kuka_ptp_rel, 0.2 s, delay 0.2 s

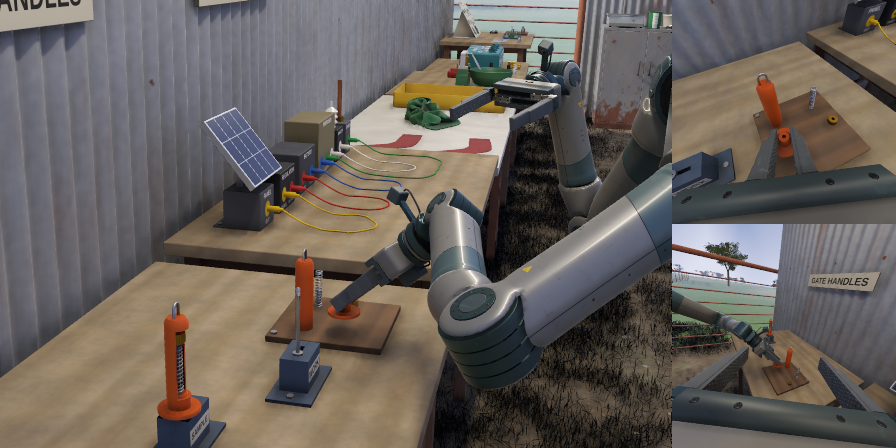R joints 12 32 42 143 -76 90 -10, 424 -279 342, 56 80 -21, 82 -58 0, 128. L joints 55 30 -76 121 -160 79 63, 633 32 73, 69 -26 -68, -36 -93 0, 23. Torso joints 723. Base. Camera 408 1411 627, 17 -94 -29, -98 -18 2

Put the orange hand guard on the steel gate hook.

R: PTP_REL {A1 -0.06, A2 -0.05, A3 0.03, A4 -0.01, A5 0.00, A6 0.02, A7 -0.08}
L: PTP_REL {A1 2.62, A2 3.86, A3 2.43, A4 1.55, A5 4.68, A6 0.51, A7 -0.74}
L: GRIP(16.6)
